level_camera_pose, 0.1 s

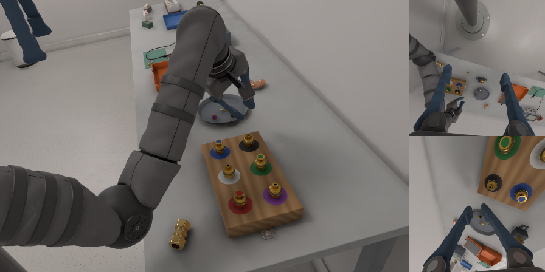R 38 415 599, 27 90 33, -75 42 -51, 21. L -328 172 531, 0 100 0, -33 0 94, 124. Camera 522, -8 63 77, 99 13 0
R509604400527590533425542449021 L418543383500600500467500594124

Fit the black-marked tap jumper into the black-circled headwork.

R509604400527590533465542416021
